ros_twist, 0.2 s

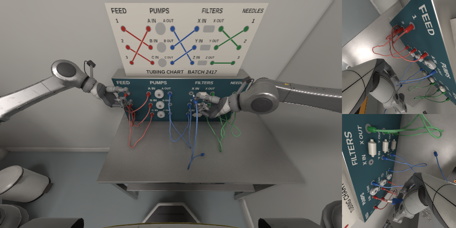R 522 -98 368, 41 91 3, 13 -3 -99, 2, tips 18 37 122, 20 62 123, 7 48 68, -11 46 60. L 553 184 360, 0 -99 -13, -11 -13 99, 17, tips 16 -27 122, 17 -74 123, 7 -47 80, -11 -43 72. Base. Head 0 46. Camera 136 1 686, 69 0 -72, 0 -100 0

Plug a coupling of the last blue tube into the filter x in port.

right_twist: {linear: {x: 0.172, y: -0.018, z: -0.142}, angular: {x: 0.13, y: 0.24, z: -0.57}}
right_gripper: {position: 0.000}
right_thumb: {thumb_x: 0.000, thumb_y: 0.000, thumb_z: 0.000}
right_index: {index_x: 0.000, index_y: 0.000, index_z: 0.000}
right_middle: {middle_x: 0.000, middle_y: 0.000, middle_z: 0.000}
right_ring: {ring_x: 0.000, ring_y: 0.000, ring_z: 0.000}
left_twist: {linear: {x: -0.001, y: -0.002, z: 0.001}, angular: {x: 0.00, y: 0.00, z: 0.00}}
left_gripper: {position: 0.017}
left_thumb: {thumb_x: 0.000, thumb_y: 0.000, thumb_z: 0.000}
left_index: {index_x: 0.000, index_y: 0.000, index_z: 0.000}
left_middle: {middle_x: 0.000, middle_y: 0.000, middle_z: 0.000}
left_ring: {ring_x: 0.000, ring_y: 0.000, ring_z: 0.000}
cmd_vel: {linear: {x: 0.000, y: 0.000}, angular: {z: 0.00}}
head: {pan: 0.00, tilt: 0.00}
